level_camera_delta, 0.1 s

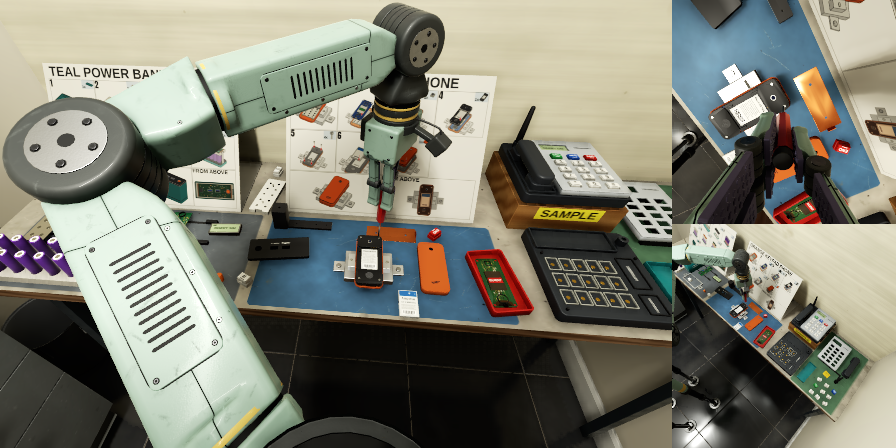R 84 372 440, 0 100 0, 56 1 83, 13. Base. Head 4 45. Camera 1319, 0 71 70, 100 0 0

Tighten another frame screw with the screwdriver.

R500500500501440500487 B500500500
